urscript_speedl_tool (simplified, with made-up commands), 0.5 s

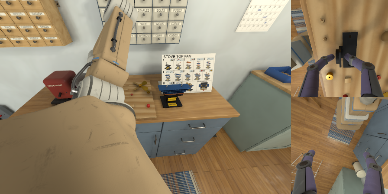R 329 265 -132, 0 100 0, -42 0 91, 126, tips 0 -74 146, 0 74 147. L -219 472 430, -1 100 0, -7 0 100, 26, tips 0 21 146, 0 -21 147. Base. Head 65 42. Camera 520, 0 67 74, 100 0 0

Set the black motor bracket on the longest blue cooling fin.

right: speedl(in_tool([0.000, 0.000, 0.000, 0.00, 0.00, 0.00]), a=5)
right: rq_move(0)
right: set_thumb([0.000, 0.000, 0.000])
right: set_index([0.000, 0.000, 0.000])
left: speedl(in_tool([0.000, 0.000, 0.008, 0.00, 0.00, 0.00]), a=5)
left: rq_move(217)
left: set_thumb([0.000, -0.010, 0.000])
left: set_index([0.000, 0.010, 0.000])
set_base([0.000, 0.000, 0.000])
set_head([0.00, 0.00])
